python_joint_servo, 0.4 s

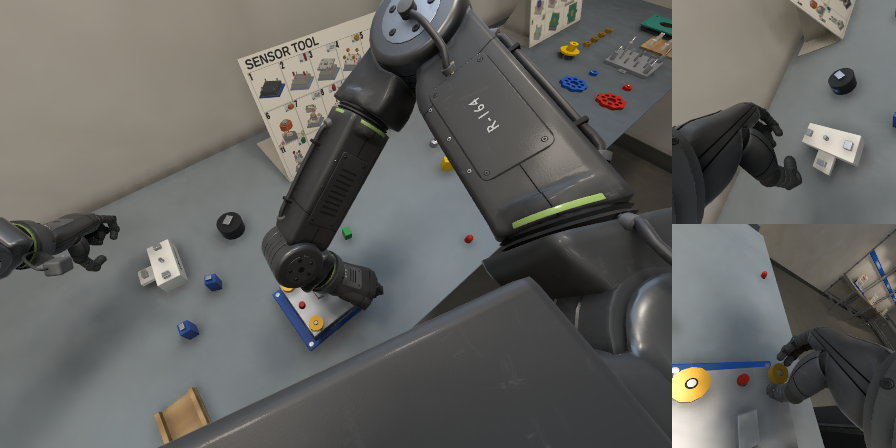R joints 104 9 -134 127 103 -75 -141, 271 -130 64, 1 0 -100, -42 -91 0, 34, tips 13 16 104, 20 62 105, 6 62 105, -8 34 55, -18 32 50. L joints 107 70 -125 118 62 -38 38, 491 257 131, 0 0 -100, -92 40 0, 20, tips 14 -17 90, 14 -62 92, 5 -36 62, -9 -34 55, -18 -32 50. Torso joints 747. Base. Head -23 57. Camera 118 -25 584, 50 -21 -84, -39 -92 0
right.servo_j([1.813, 0.160, -2.347, 2.217, 1.805, -1.308, -2.463])
right.gripper.move(0.034)
right.move_thumb(0.013, 0.016, 0.104)
right.move_index(0.020, 0.062, 0.105)
right.move_middle(0.006, 0.062, 0.105)
right.move_ring(-0.008, 0.034, 0.055)
right.move_little(-0.018, 0.032, 0.050)
left.servo_j([1.864, 1.214, -2.180, 2.065, 1.090, -0.666, 0.671])
left.gripper.move(0.020)
left.move_thumb(0.014, -0.017, 0.090)
left.move_index(0.014, -0.062, 0.092)
left.move_middle(0.005, -0.036, 0.062)
left.move_ring(-0.009, -0.034, 0.055)
left.move_little(-0.018, -0.032, 0.050)
torso.move(0.747)
base.move(0.000, 0.000, 0.000)
head.move(-0.399, 0.998)

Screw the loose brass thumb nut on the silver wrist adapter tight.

right.servo_j([1.808, 0.166, -2.345, 2.209, 1.818, -1.306, -2.452])
right.gripper.move(0.024)
right.move_thumb(0.013, 0.021, 0.104)
right.move_index(0.020, 0.057, 0.105)
right.move_middle(0.006, 0.057, 0.105)
right.move_ring(-0.008, 0.034, 0.056)
right.move_little(-0.017, 0.033, 0.049)
left.move_thumb(0.014, -0.016, 0.091)
left.move_index(0.015, -0.062, 0.091)
left.move_little(-0.017, -0.032, 0.049)
